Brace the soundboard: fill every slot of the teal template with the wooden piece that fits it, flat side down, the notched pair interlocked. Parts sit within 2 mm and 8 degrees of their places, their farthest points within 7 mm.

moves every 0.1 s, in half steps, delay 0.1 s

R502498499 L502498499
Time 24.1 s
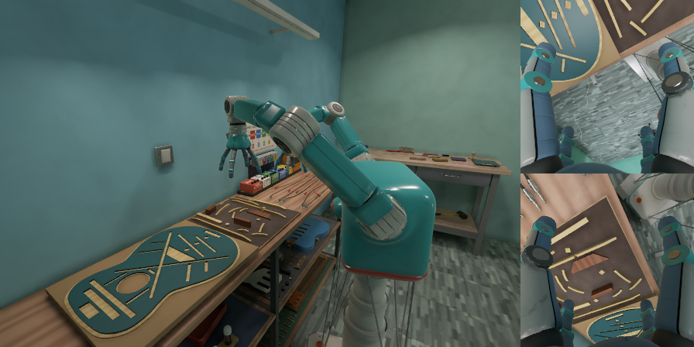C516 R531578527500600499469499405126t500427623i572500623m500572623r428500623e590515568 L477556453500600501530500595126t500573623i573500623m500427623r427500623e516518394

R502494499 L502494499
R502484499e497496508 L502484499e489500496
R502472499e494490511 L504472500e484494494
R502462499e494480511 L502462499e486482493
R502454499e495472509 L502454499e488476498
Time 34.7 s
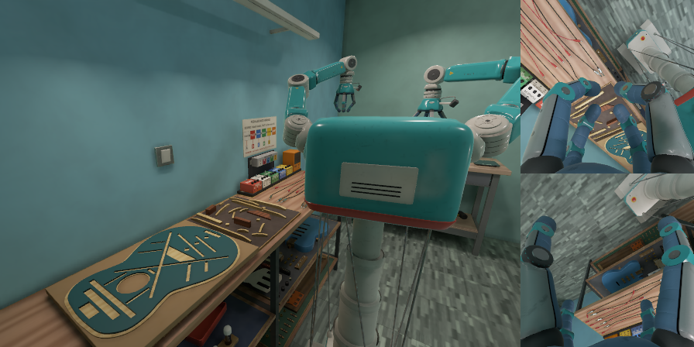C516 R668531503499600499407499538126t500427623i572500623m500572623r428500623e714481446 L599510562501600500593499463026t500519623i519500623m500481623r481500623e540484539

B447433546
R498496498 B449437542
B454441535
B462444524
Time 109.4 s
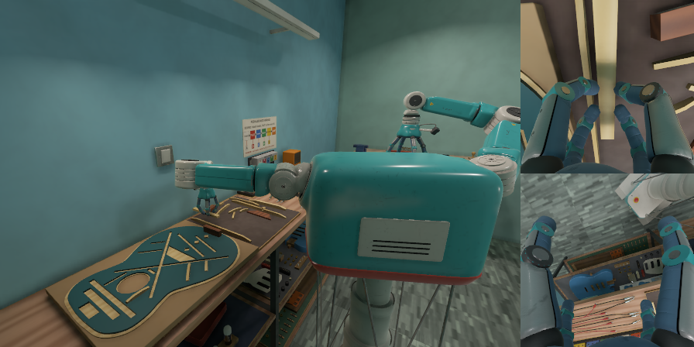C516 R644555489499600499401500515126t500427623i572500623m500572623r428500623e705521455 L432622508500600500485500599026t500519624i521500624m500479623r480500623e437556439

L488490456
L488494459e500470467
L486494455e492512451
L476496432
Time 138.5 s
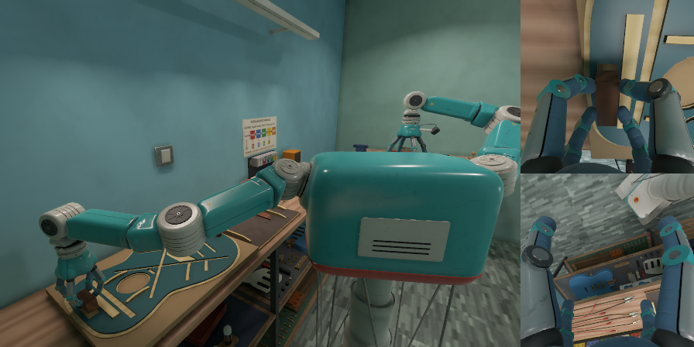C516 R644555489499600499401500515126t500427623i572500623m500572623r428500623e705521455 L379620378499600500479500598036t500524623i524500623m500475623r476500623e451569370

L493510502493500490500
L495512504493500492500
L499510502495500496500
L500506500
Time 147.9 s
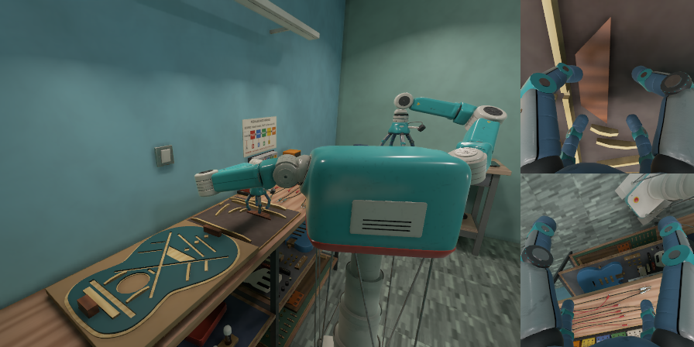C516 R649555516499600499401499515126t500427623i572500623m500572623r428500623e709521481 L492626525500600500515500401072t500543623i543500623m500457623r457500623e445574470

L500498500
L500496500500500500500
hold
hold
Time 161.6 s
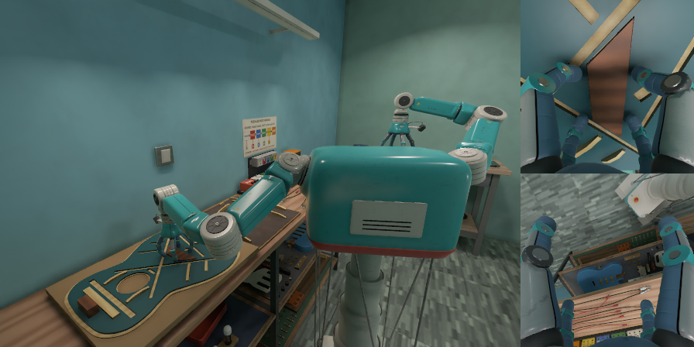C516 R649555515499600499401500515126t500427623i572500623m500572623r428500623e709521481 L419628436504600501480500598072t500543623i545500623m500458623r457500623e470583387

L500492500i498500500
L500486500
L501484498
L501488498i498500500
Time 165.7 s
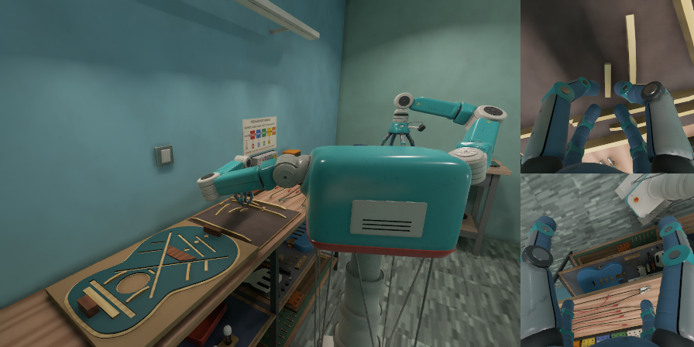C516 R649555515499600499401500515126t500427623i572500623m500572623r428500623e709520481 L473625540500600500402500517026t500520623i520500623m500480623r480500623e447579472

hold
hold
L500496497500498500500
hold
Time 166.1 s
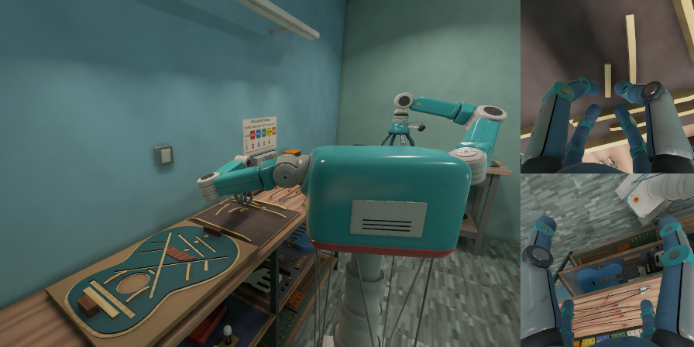C516 R649555515499600499401500515126t500427623i572500623m500572623r428500623e709520481 L473625540500600501402500517026t500520623i520500623m500480623r480500623e447579472

hold
hold
L500508500
L500520500
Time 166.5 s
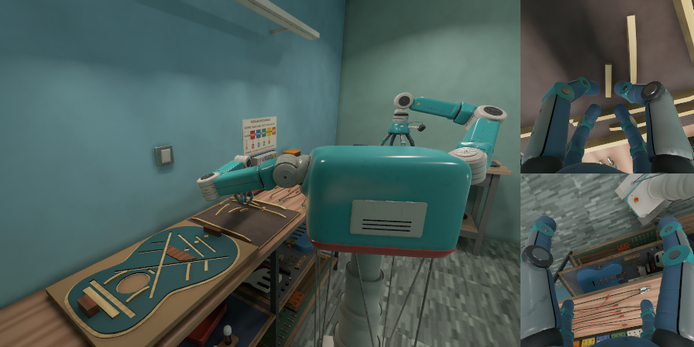C516 R649555515499600499401500515126t500427623i572500623m500572623r428500623e709520481 L473625540500600501401500517026t500520623i520500623m500480623r480500623e447579472

L498532499498500499500
L498538499t500495500i497500500m500503500r504500500
L498530499i496500500m500504500r505500500
L500516500t500494500m500504500
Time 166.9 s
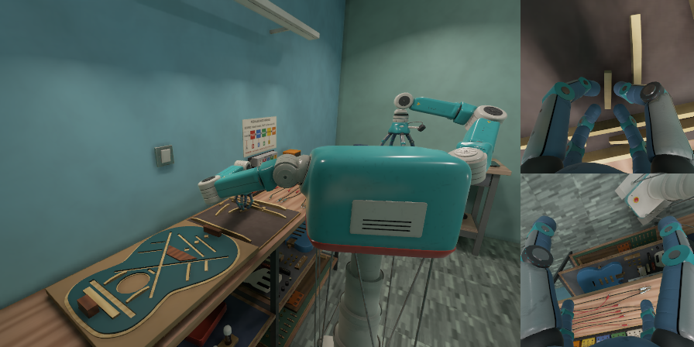C516 R649555515499600499401500515126t500427623i572500623m500572623r428500623e709520481 L473632540500600500401500517023t500518623i519500623m500481623r481500623e448582472

L500506500t500494500i496500500m500504500r505500500
Lt500494500i496500500m500504500r505500500
Lt500494500i496500500m500505500r505500500
Lt500500499i501500500m500501500r506500500
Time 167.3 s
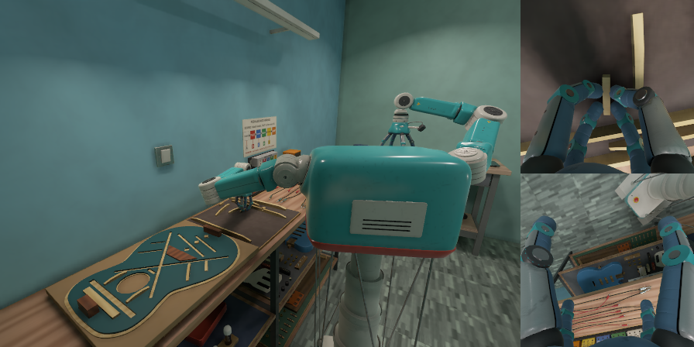C516 R649555515499600499401500515126t500427623i572500623m500572623r428500623e709520481 L473634540500600500401500517014t500512624i515500623m500485623r487500624e448583472

Lt500496498i497500498m500503498r503500498
Li496500498m500504498r504500498
hold
Lr503500498
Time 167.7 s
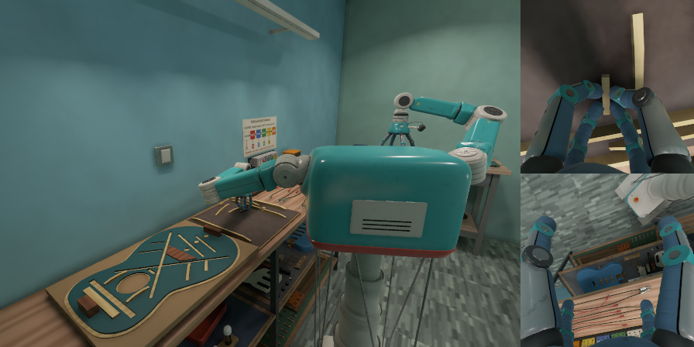C516 R649555515499600499401500515126t500427623i572500623m500572623r428500623e709520481 L473634540500600500401500517012t500511624i515500623m500486623r488500624e448583472

L500496497
L500490497
L497482498
L488466489500504500500
L478454476500506500500
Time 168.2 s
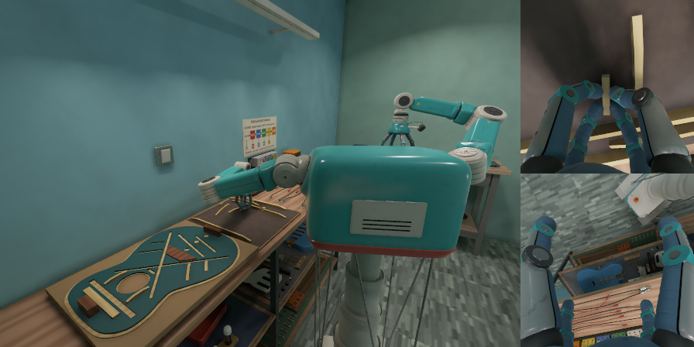C516 R649555515499600499401500515126t500427623i572500623m500572623r428500623e709520481 L472632540500600500401500517012t500511624i515500623m500486623r488500623e448582472

L460456457500508500500e476464452
L443468440500510500500e474464431
L432484427500512500500e477466418
L428494423500512500500e483476410
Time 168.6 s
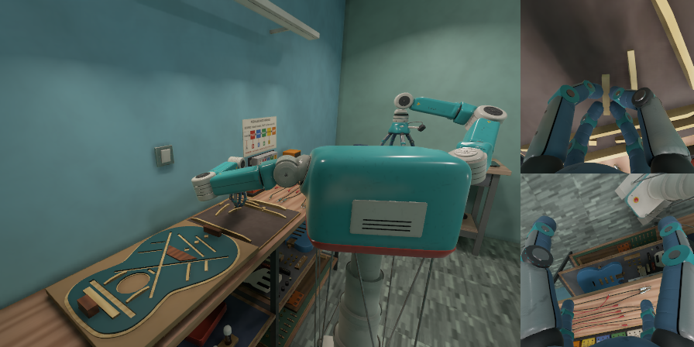C516 R649555515499600499401499515126t500427623i572500623m500572623r428500623e709520481 L464624531500600500403500522012t500511624i515500623m500486623r488500623e443575462

L428498423500510500500e492492414
L428498423498510499500
L426498422498510499500
L425498424500510500500
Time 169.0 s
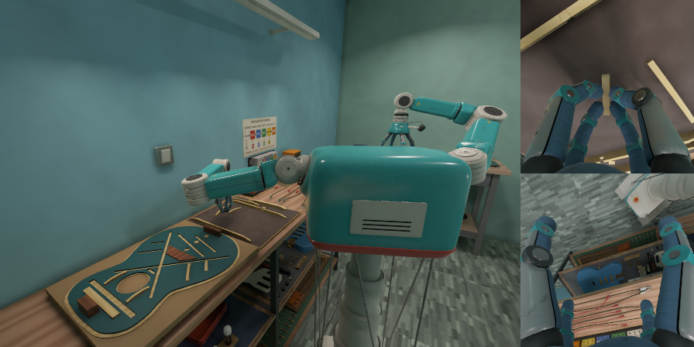C516 R649555515499600499401500515126t500427623i572500623m500572623r428500623e709521481 L448624515501600500405501531012t500511624i515500623m500486623r488500623e441572442

L425498424499510502500
L428498423499510502500
L428500423500512500500
L426500422500512500500
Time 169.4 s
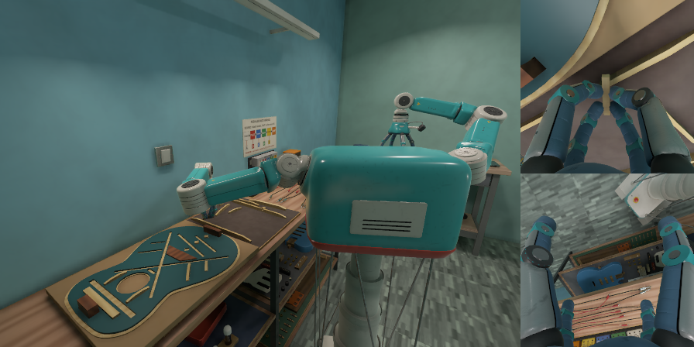C516 R649555515499600499401500515126t500427623i572500623m500572623r428500623e709521481 L432624498501600500407501538012t500511624i515500623m500486623r488500623e443572427

L425498424499510502500
L425498424499510502500
L426498425500510500500
L428498423500510500500
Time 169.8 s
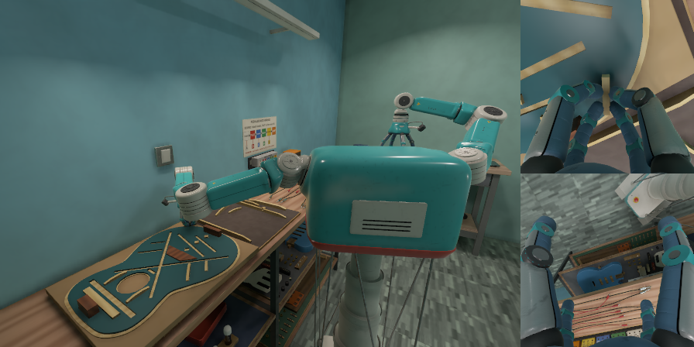C516 R649555515499600499401500515126t500427623i572500623m500572623r428500623e709521481 L416624481501600500411501545012t500511624i515500623m500486623r488500623e446571416

L429498424499512502500e509506482
L431498426499512502500e507516490
L440500437500510500500e502508497
L453500450498510499500m501504498r502500499e500498500
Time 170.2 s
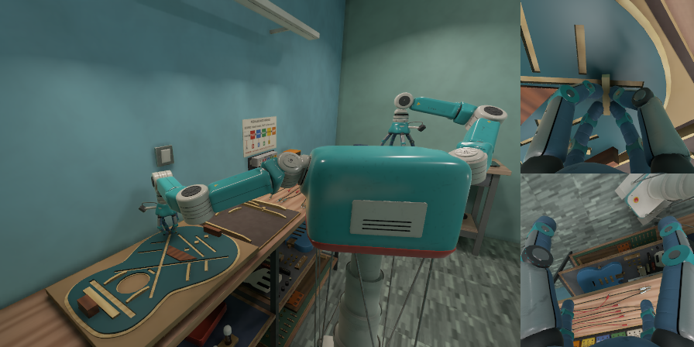C516 R649555515499600499401499515126t500427623i572500623m500572623r428500623e709520481 L400624465501600499415501552012t500511624i515500623m500486623r488500623e448572411

L470498470e499494502
L485496486499504502500
hold
L498498499
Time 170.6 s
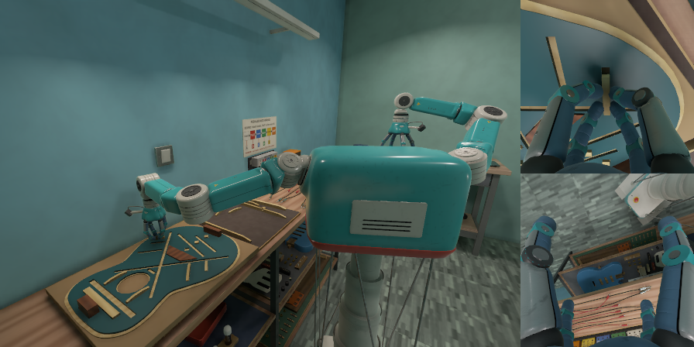C516 R649555515499600499401500515126t500427623i572500623m500572623r428500623e709521481 L393624457501600499418502557012t500511624i515500623m500486623r488500623e448571411

hold
hold
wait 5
L500506500502502491500
L500512500504502485500
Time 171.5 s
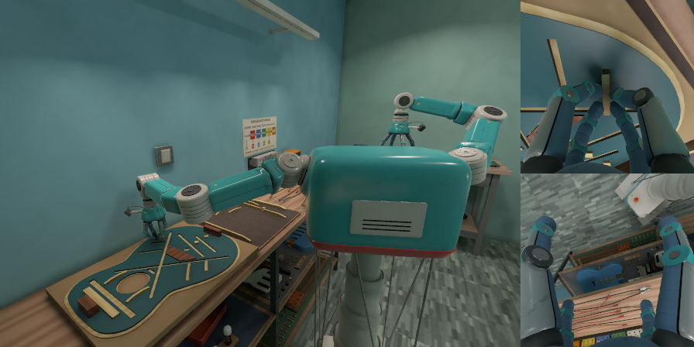C516 R649555515499600499401500515126t500427623i572500623m500572623r428500623e709521481 L393624457501600499418501557012t500511624i515500623m500486623r488500623e448571411

L500512500501502488500
L500510500
L500508500
hold
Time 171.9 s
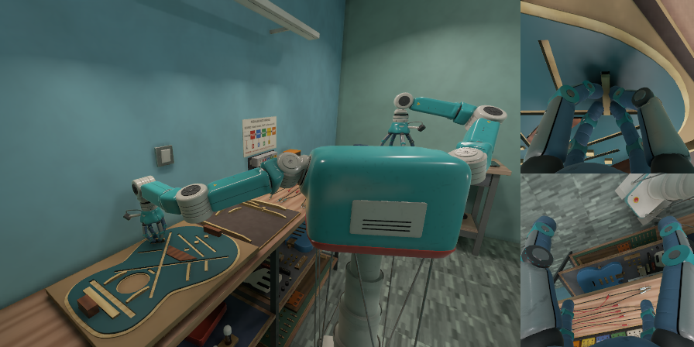C516 R649555515499600499401500515126t500427623i572500623m500572623r428500623e709521481 L393627457508600499419507558012t500511624i515500623m500486623r488500623e447572415

hold
L498498499
Lm501503499
L498500499500500503500m501503499
L498500499498500509500m501503498
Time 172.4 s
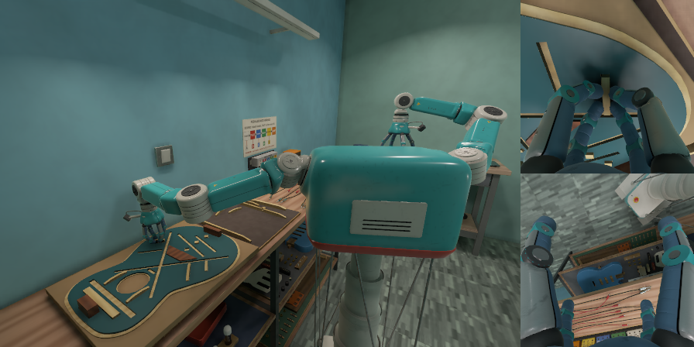C516 R649555515499600499401500515126t500427623i572500623m500572623r428500623e709521481 L392628457508600500419507558012t500511624i515500623m500486623r488500623e447572415

L501500498498500513500m501504498
L504500501499500512500m501504498
Lm501503499
Lm501503499
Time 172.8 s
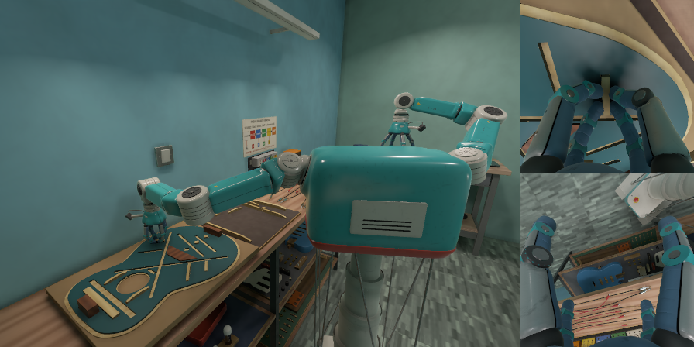C516 R649555515499600499401499515126t500427623i572500623m500572623r428500623e709521481 L393628457500600498418501558012t500511624i515500623m500486623r488500623e448572412

Lm501503499
Lm501504498
L501498498499500502500m501504498
Lm501504498
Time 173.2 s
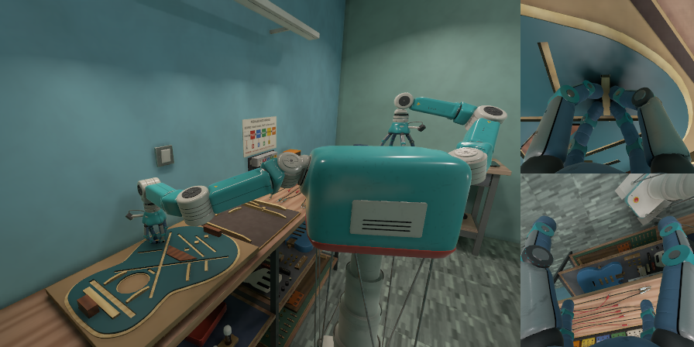C516 R649555515499600499401500515126t500427623i572500623m500572623r428500623e709521481 L393628457500600498418501558012t500511624i515500623m500486623r488500623e448572412

L500498500500500500500m501503499
Lt500497499i497500499m501502499r502500499
Lt500499500i499500500m500501500r501500500
Lt500501500i501500500m500499500r499500500
Lt500502500i502500500m500498500r498500500
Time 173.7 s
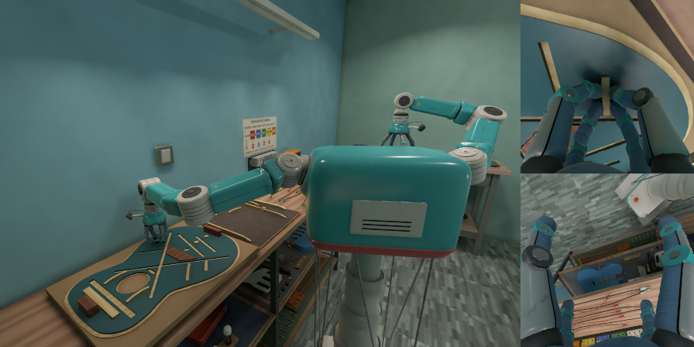C516 R649555515499600499401500515126t500427623i572500623m500572623r428500623e709521481 L393628457500600498418501558012t500511624i515500623m500486623r487500623e448572412

Lt500504500i504500500m500497500r496500500
Lt500505500i505500500m500495500r495500500
Lt500508499i506500500m500493500r494500500
Lt500506499i503500500m500497500
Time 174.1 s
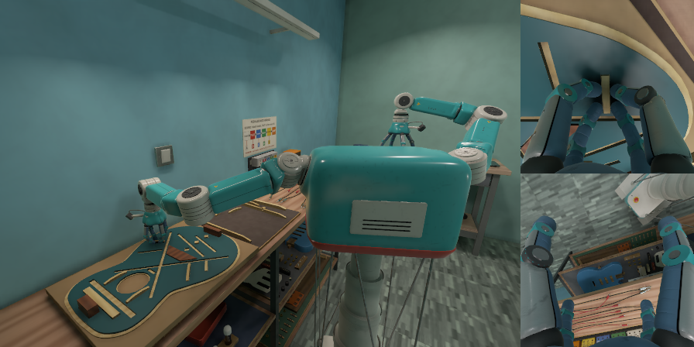C516 R649555515499600499401500515126t500427623i572500623m500572623r428500623e709521481 L393628457500600498418501558019t500515624i518500623m500483623r484500623e448572412

Lt500503499i500500499
Li499500500
hold
L501492498
L501488498
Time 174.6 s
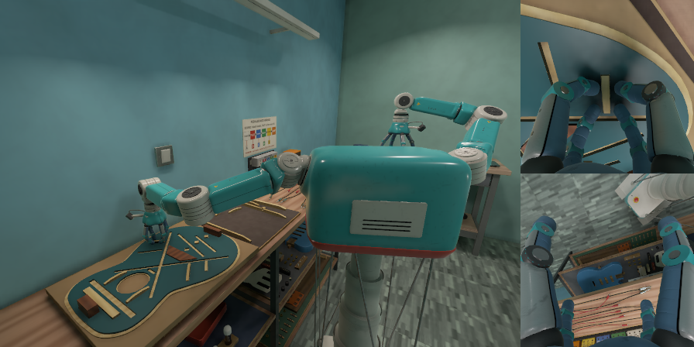C516 R649555515499600499401500515126t500427623i572500623m500572623r428500623e709521481 L393628457500600498418501558027t500520623i520500623m500480623r480500623e448572412

L500482500
L500480500
L503484502500498500500
L508492509500496500500
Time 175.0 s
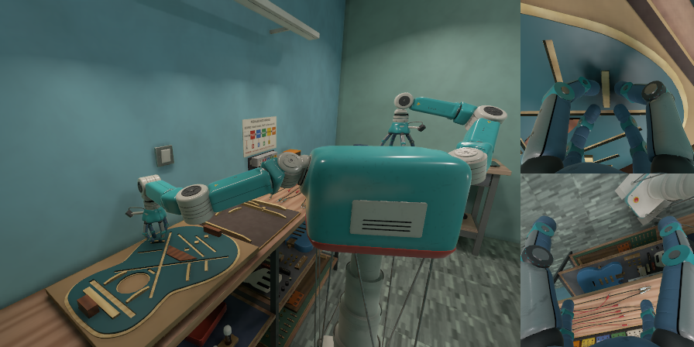C516 R649555515499600499401500515126t500427623i572500623m500572623r428500623e709521481 L393625457500600498418501558027t500520623i520500623m500480623r480500623e448571411

L521496526500492500500
L535498544500488500500
L550498560500486500500
L560498573500484500500e497516518
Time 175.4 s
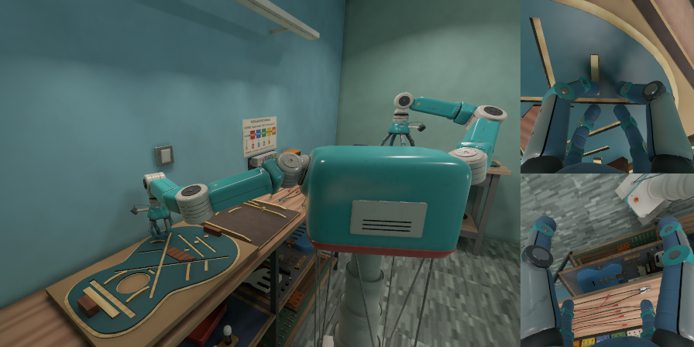C516 R649555515499600499401500515126t500427623i572500623m500572623r428500623e709521481 L397624463500600498415501553027t500520623i520500623m500480623r480500623e448571412

L566498579501484498500e494520528
L566498579501486498500
L567498580500486500500
L566498579500486500500
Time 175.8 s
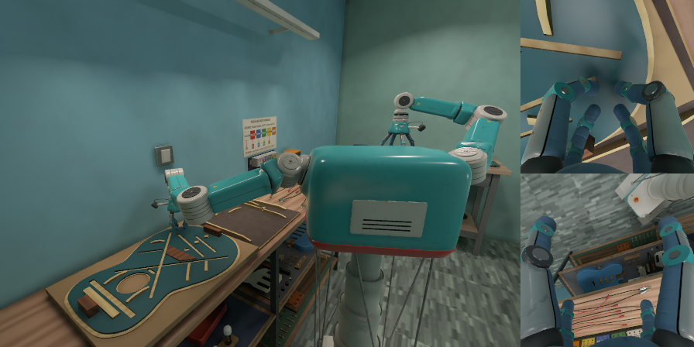C516 R649555515499600499401499515126t500427623i572500623m500572623r428500623e709520481 L411624480500600499410501543027t500520623i520500623m500480623r480500623e446574417

L564496581503484500500
L566498579503484500500
L567498580501486498500
L567498580501486498500
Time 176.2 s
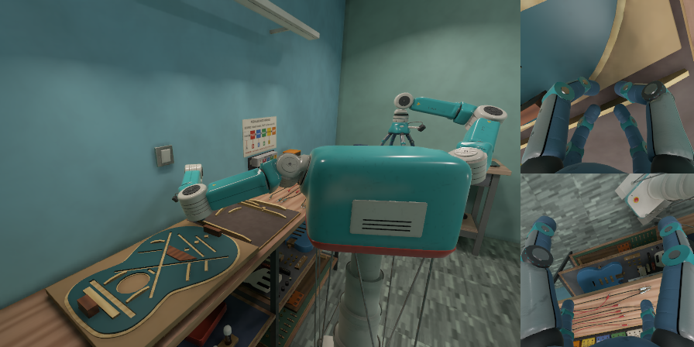C516 R649555515499600499401500515126t500427623i572500623m500572623r428500623e709520481 L426624497500600499405500533027t500520623i520500623m500480623r480500623e444576428

L566498579500484500500e494510571
L566498579500484500500
L564498581503484500500
L566498579503484500500
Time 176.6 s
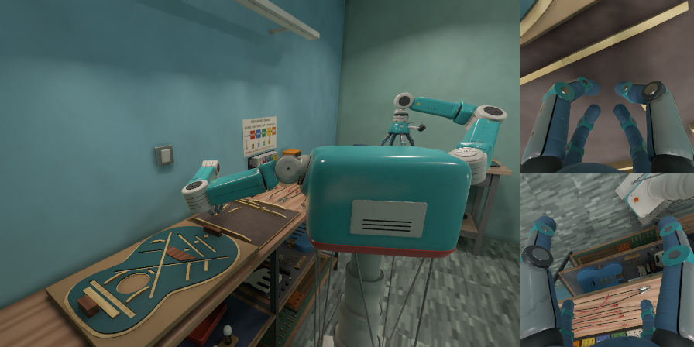C516 R649555515499600499401500515126t500427623i572500623m500572623r428500623e709521481 L440624515500600499402500522027t500520623i520500623m500480623r480500623e442577444

L565500576501486498500
L562498577500486500500e518518583
L554498568502486501500e518512573
L543498552503486500500e512496554
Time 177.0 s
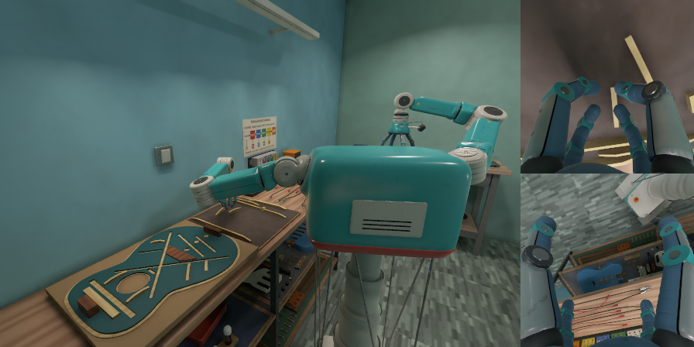C516 R649555515499600499401500515126t500427623i572500623m500572623r428500623e709520481 L454625533500600499401500511027t500520623i520500623m500480623r480500623e444579462

L526498529501490498500e506492532
L512498511
L505498504501498498500
hold
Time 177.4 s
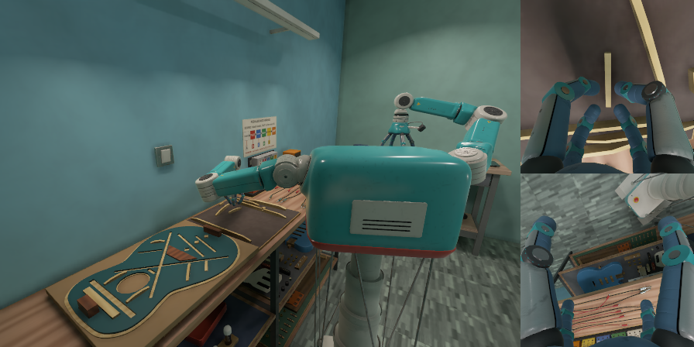C516 R649555515499600499401500515126t500427623i572500623m500572623r428500623e709521481 L461625540500600500400500504027t500520623i520500623m500480623r480500623e446579470

hold
hold
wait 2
L500508500
L498520499
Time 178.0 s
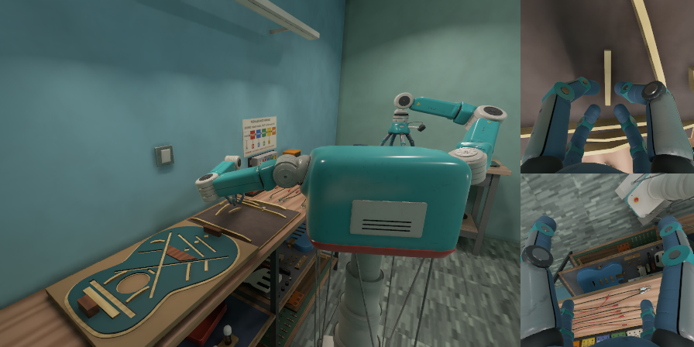C516 R649555515499600499401500515126t500427623i572500623m500572623r428500623e709521481 L461625541501600500400501503027t500520623i520500623m500480623r480500623e446579470

L498532499
L498536499499500502500t500496500i496500500m500504500r505500500
L500528497t500495500i495500500
L500514497t500495500i495500500m500504500r505500500
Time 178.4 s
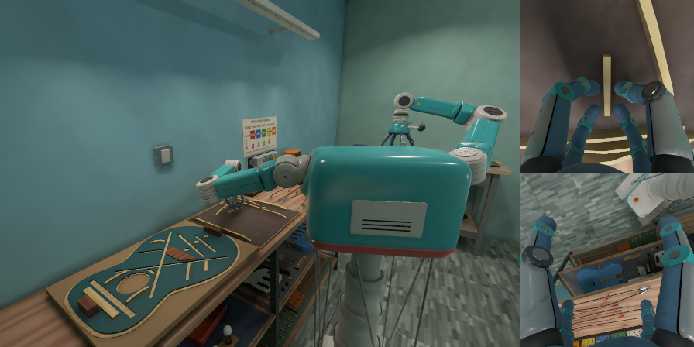C516 R649555515499600499401500515126t500427623i572500623m500572623r428500623e709521481 L461632541500600500400500503026t500519623i520500623m500480623r480500623e447582470

L498506499t500495500i495500500m500505500r506500500
L500500500t500495500i495500500m500505500r506500500
Lt500495500i495500500m500505500r506500500
Lt500500499i499500499m500503500r502500499
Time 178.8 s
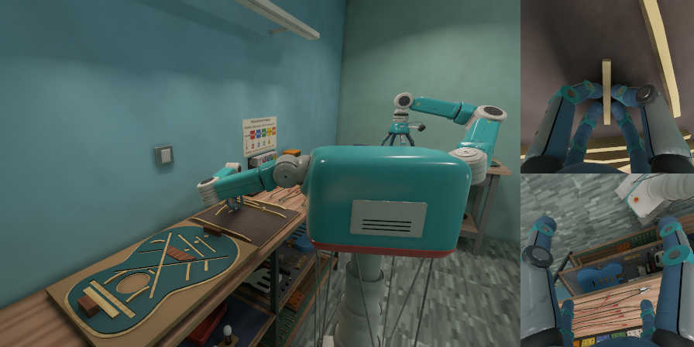C516 R649555515499600499401500515126t500427623i572500623m500572623r428500623e709521481 L460634541500600500400500503015t500513623i515500624m500485623r486500624e447583469

Lt500498498i495500497m500504498r505500497
hold
Li496500498m500503498r504500498
hold
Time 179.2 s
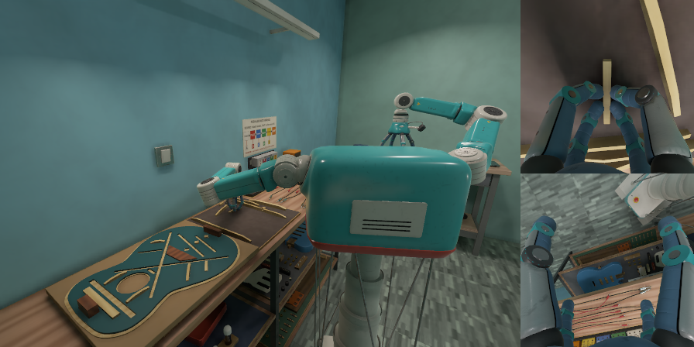C516 R649555515499600499401500515126t500427623i572500623m500572623r428500623e709521481 L461634541500600500400500503013t500513623i514500623m500486623r488500623e447583470

hold
L500492497
L498482496
L491466486502504501500
L480454473500508500500
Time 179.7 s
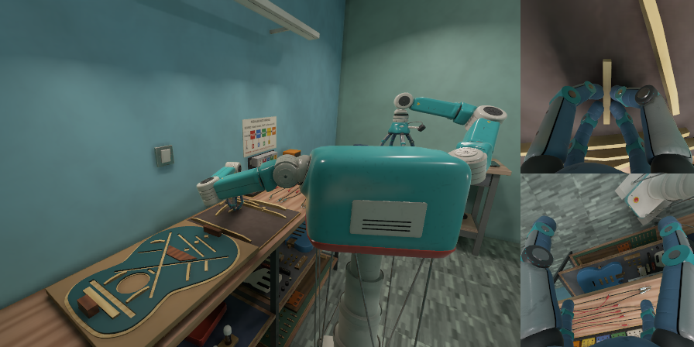C516 R649555515499600499401500515126t500427623i572500623m500572623r428500623e709521481 L461632540500600500400500503013t500513623i514500623m500486623r488500623e447582469

L468456453500510500500
L455466436500510500500e478468433
L448482423500512500500e483480420
L444492418498512499500
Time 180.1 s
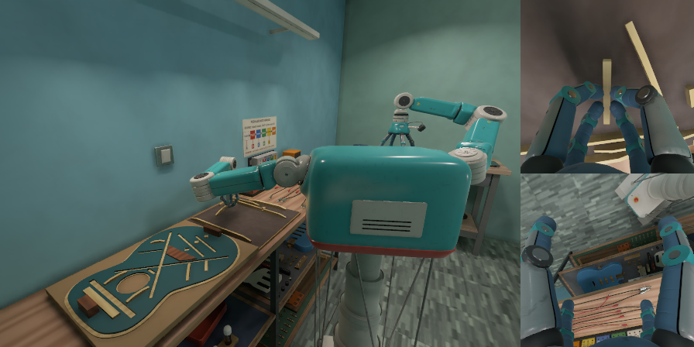C516 R649555515499600499401499515126t500427623i572500623m500572623r428500623e709521481 L454624531500600500400500509013t500513623i514500623m500486623r488500623e443575459

L442498417498512499500
L442500417500512500500
L442498417500512500500
L441498416500512500500
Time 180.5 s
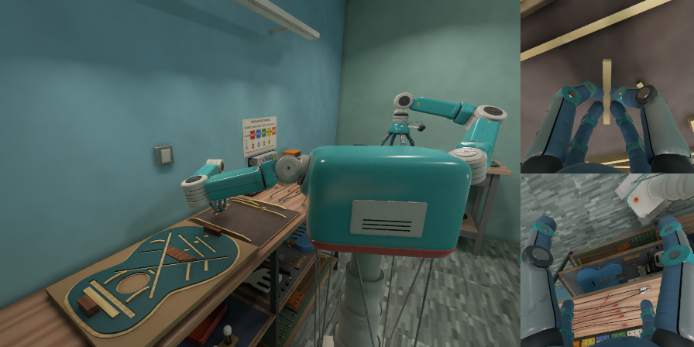C516 R649555515499600499401500515126t500427623i572500623m500572623r428500623e709520481 L441623513500600500402500519013t500513623i514500623m500486623r488500623e441573441

L442498417500512500500
L442498417497512500500
L441498418497512500500
L441500418500512500500
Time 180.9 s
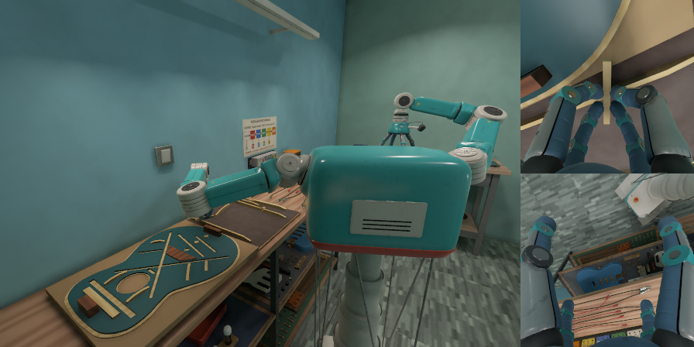C516 R649555515499600499401500515126t500427623i572500623m500572623r428500623e709520481 L429623495501600500404501528013t500513623i514500623m500486623r488500623e444573424

L442500417500514500500
L442498417500514500500
L442498417500512500500
L443498420499512502500e518510466
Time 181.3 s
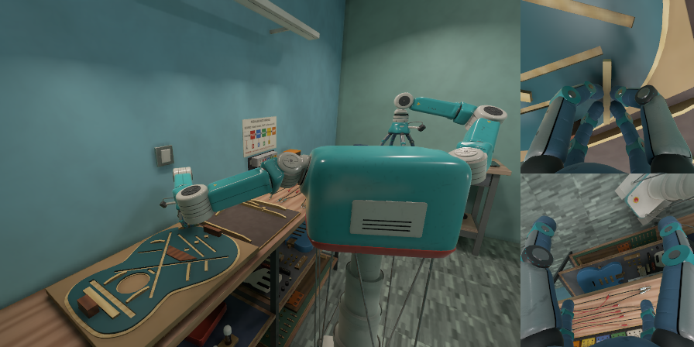C516 R649555515499600499401500515126t500427623i572500623m500572623r428500623e709520481 L416623477501600500407501537013t500513623i514500623m500486623r488500623e448571412

L441498418499512502500e518518473
L442500417500512500500e515510476
L442500417500512500500e510496480
L446498422500512500500
